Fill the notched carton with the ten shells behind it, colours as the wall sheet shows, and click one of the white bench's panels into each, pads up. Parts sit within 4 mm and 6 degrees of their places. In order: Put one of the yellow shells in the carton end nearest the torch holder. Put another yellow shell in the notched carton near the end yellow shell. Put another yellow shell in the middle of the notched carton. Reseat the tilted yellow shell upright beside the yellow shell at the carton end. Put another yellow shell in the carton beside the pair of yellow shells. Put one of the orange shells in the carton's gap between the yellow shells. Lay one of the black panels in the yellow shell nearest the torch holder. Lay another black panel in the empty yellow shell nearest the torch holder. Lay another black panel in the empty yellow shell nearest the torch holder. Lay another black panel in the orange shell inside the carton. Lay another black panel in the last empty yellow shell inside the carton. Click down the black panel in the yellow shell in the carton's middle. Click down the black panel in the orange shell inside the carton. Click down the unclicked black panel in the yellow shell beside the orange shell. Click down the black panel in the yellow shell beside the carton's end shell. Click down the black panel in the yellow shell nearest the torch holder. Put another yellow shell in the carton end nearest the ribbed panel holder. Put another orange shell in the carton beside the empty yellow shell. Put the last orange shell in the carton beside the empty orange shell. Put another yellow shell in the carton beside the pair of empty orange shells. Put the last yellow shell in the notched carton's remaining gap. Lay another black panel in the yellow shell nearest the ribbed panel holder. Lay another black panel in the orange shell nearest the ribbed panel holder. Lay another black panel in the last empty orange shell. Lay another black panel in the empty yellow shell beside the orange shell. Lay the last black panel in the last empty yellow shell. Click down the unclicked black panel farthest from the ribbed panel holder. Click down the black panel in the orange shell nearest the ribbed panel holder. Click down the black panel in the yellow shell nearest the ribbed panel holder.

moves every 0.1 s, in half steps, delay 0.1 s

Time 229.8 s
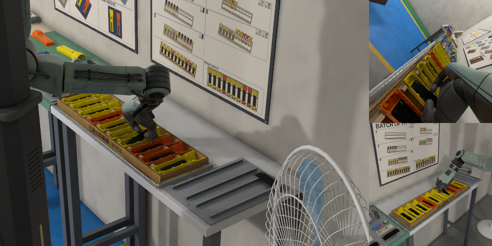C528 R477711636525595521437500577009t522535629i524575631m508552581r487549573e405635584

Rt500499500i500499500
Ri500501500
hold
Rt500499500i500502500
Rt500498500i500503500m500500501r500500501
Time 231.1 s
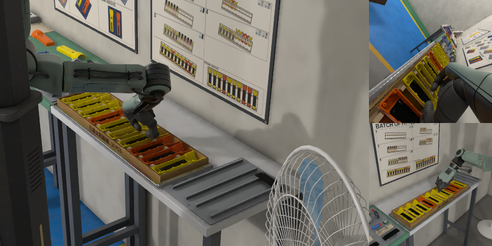C528 R478707635525595520438500579016t522532629i523581631m508552589r487548579e405635584

R577488455499542508500
R595496446497550508500
R602500441497556510500
R602502439499558510500
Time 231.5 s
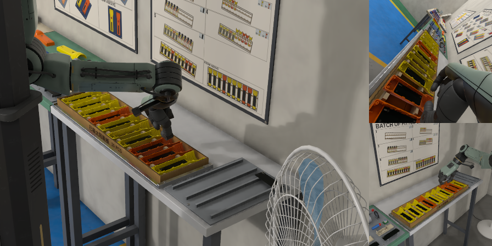C528 R496705624524596511467498594016t522532629i523581631m508552589r487548579e414635586

R602502437501556510500
R600500437501556508500
R602500437501558508500
R602502437503558508500
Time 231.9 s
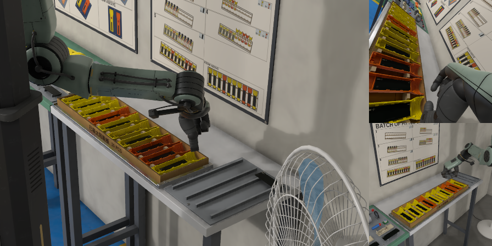C528 R518705610519598503510495599016t522532629i523581631m508552589r487548579e426634585

R604502435505556508500
R602500435505556508500
R602500435504558506500
R602500437506558504500
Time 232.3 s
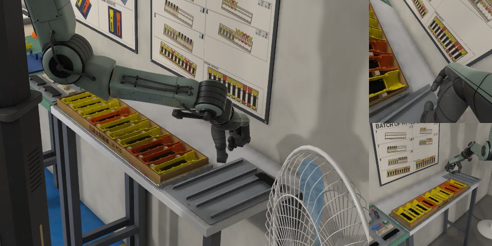C528 R540706596512599500551494586016t522532629i523581631m508552589r487548579e441631581

R596502440506554504500
R583504449506546502500
R562512462504534500500
R535520478502520500500
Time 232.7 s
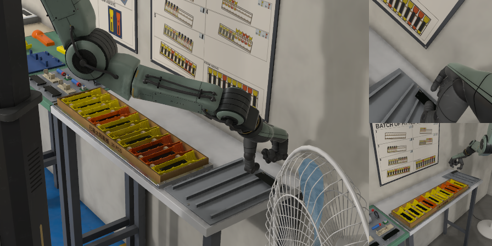C528 R559707584509600502579492561016t522532629i523581631m508552589r487548579e454626577

R515520491500510498500
R504510498498504498500
hold
hold
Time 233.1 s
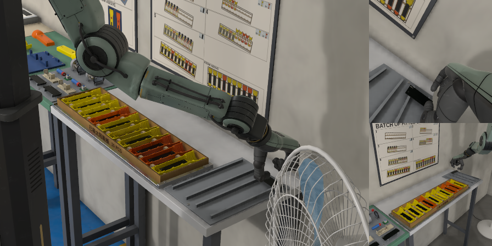C528 R562710581509600502583492555016t522532629i523581631m508552589r487548579e456625576

hold
R500518500
R502536500500500498500
R502536502
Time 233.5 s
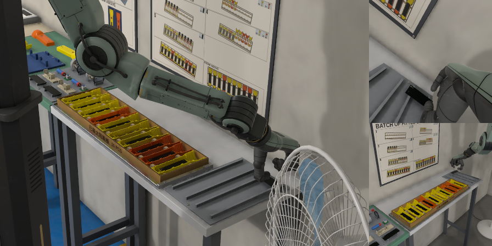C528 R562712581509600502583492556016t522532629i523581631m508552589r487548579e458624576

R500528502
R500514500
hold
hold
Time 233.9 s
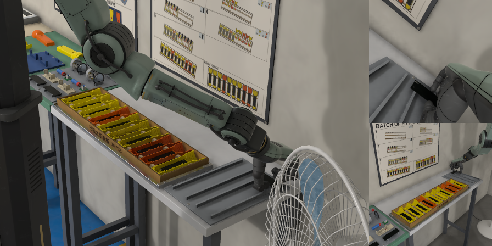C528 R563717582510600502583491555016t522532629i523581631m508552589r487548579e461623576

hold
Rt500502500i500498500
Rt500505500i501495500
Ri501495500
Ri501495500
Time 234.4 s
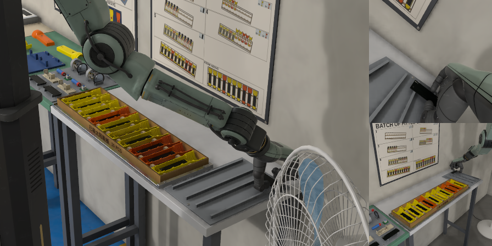C528 R563717581510600502583491555011t522535629i524577631m508552589r487548579e460623576

Rt500498499i500499499
R498502500t500500499i500497498m500500499r500500499
Rt500502499i500497498m500500496r500500497
R500500500t501504499i501496499r500500496
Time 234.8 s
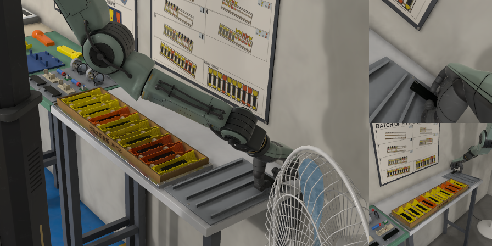C528 R563717582510600502583491555011t522534628i524576630m508552589r487548579e460623576

Rt501504499i501495499m500500496
R500496500t500505499i501494498m500500496r500500497
R500492500i501493497m500500496r500500497
R500474502t500505498m500500496r500500497
